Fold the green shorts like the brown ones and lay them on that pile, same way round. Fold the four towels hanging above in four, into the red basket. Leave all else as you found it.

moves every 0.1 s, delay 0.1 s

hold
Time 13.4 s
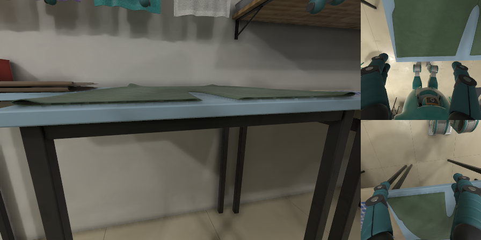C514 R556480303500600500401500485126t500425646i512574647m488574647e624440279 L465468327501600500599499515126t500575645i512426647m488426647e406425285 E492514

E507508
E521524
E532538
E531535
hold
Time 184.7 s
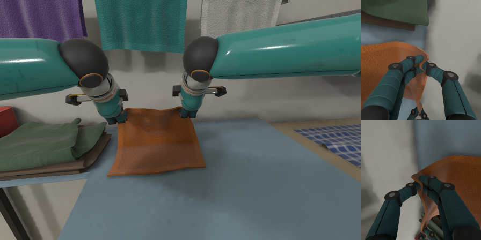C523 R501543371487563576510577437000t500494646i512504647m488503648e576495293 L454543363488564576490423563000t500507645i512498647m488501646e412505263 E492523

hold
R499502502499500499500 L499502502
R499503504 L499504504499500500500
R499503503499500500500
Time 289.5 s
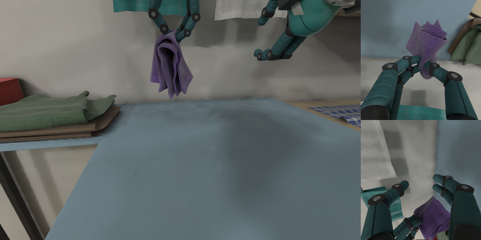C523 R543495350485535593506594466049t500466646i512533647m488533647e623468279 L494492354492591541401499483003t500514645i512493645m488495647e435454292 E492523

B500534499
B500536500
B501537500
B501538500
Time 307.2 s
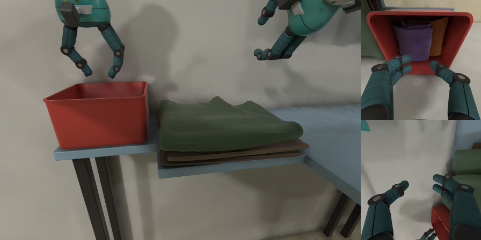C523 R543495350485535593506594466049t500466646i512533647m488533647e625468280 L452510347492595530401496487041t500530646i512472647m488472647e402465281 E492523

L502497498503507506500
L502496497504507507500
L502497496504507508500
L501496497504508508500
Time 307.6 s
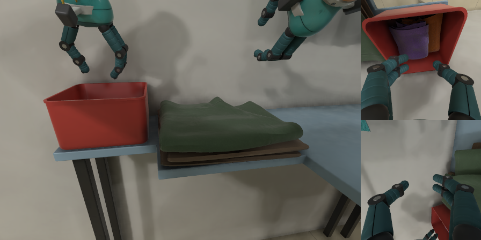C523 R543495350485535593506594466049t500466646i512533647m488533647e625468280 L453509346486592535401486497050t500534646i512467646m488467647e402463281 E492523

L501496497504509509500
L501496497504509509500
L502496496504509510500
L502496496505509510500
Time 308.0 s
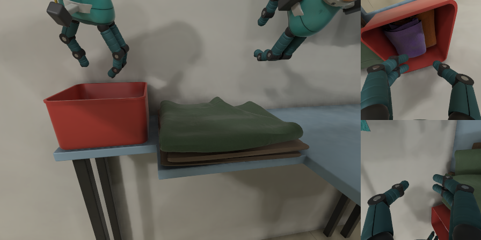C523 R543495350485535593506594466049t500466646i512533647m488533647e625468280 L453508345479588543404473509050t500534646i512467646m488467647e402461281 E492523

L503495496505510510500
L502495496505510510500
L501496496505511511500
L501496496505511511500
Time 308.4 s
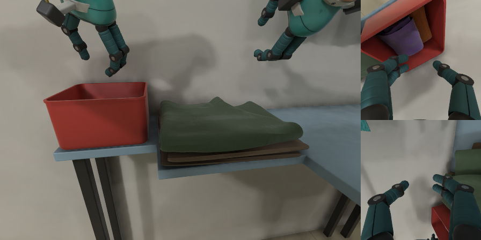C523 R543495350485535593506594466049t500466646i512533647m488533647e625468280 L454505343473580553412457520050t500534646i512467646m488467647e403459281 E492523

L502495496505511511500
L502495496505511511500
L501496496506511511500
L501495496506511511500
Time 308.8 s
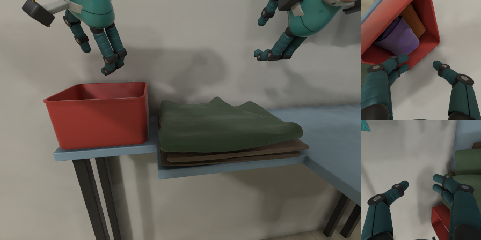C523 R543495350485535593506594466049t500466646i512533647m488533647e625468280 L454503341470570565427439532050t500534646i512467646m488467647e402456281 E492523

L501495496505510511500
L501495496505510511500
L501496496505511511500
L501496496505511511500
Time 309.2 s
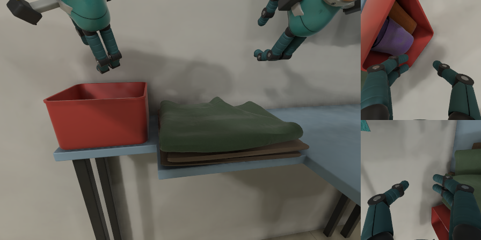C523 R543495350485535593506594466049t500466646i512533647m488533647e625468280 L455501340470560574444426537050t500534646i512467646m488467647e402454280 E492523

L501496496505510511500
L501496496505509510500
L501496496505509509500
L501496497505509509500
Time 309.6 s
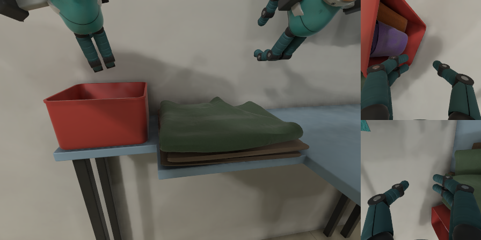C523 R543495350485535593506594466049t500466646i512533647m488533647e625468280 L455499339472551582460417538050t500534646i512467646m488467647e401453279 E492523

L501497497504509509500
L501497497504509509500
L500497497504508508500
L500497498504507507500
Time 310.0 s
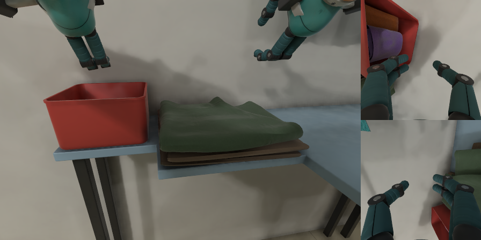C523 R543495350485535593506594466049t500466646i512533647m488533647e625468280 L456497337478542588479410537050t500534646i512467646m488467647e399452278 E492523

L501497498503507507500
L500497498503506507500
L500497498503505505500e498494497
L500498498502505504500
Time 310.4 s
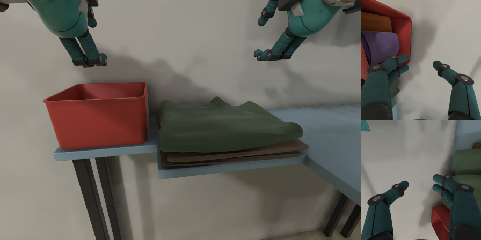C523 R543495350485535593506594466049t500466646i512533647m488533647e625468280 L456496337483536592491407535050t500534646i512467646m488467647e397450276 E492523

L501499499501503503500
hold
L500500500
hold
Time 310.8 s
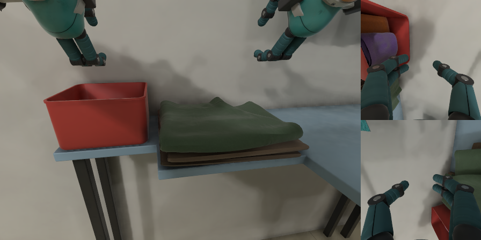C523 R543496350485535593506594466049t500466646i512533647m488533647e625468280 L456495336484535593494406534050t500534646i512467646m488467647e397449276 E492523

hold
B498498500
B494492500
B488486501
B483480501
B479475501
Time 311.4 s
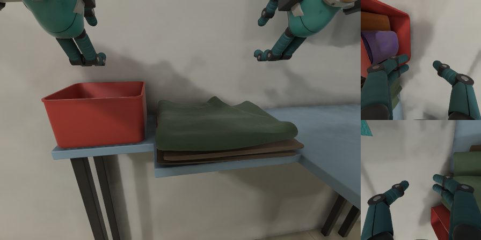C523 R543496350485535592506594466049t500466646i512533647m488533647e627468278 L456496336484535592494406534050t500534646i512467646m488467647e399449275 E492523

B477471501
B474468501
B472466501
B471464501
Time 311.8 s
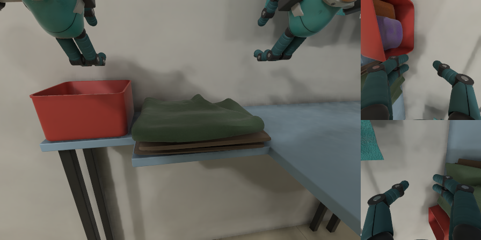C523 R543496350485535592506594466049t500466646i512533647m488533647e627468278 L456496336484535592494406534050t500534646i512467646m488467647e399449274 E492523

B471464501
B472466501
B474468501
B477471501
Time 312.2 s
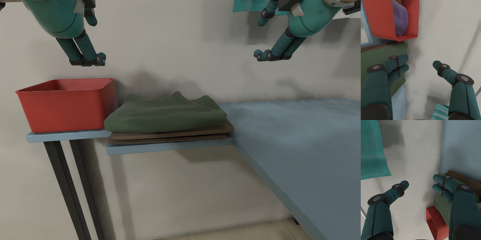C523 R543496350485535593506594466049t500466646i512533647m488533647e624468280 L456495336484534593494406534050t500534646i512467646m488467647e397449276 E492523

B480475501
B483480501
B487485501
B492490500
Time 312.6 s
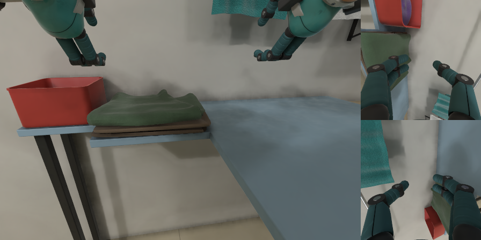C523 R543496350485535593506594466049t500466646i512533647m488533647e625468279 L456495336484534593494406534050t500534646i512467646m488467647e397449275 E491523

hold
B500498500
B501495500
B500490500
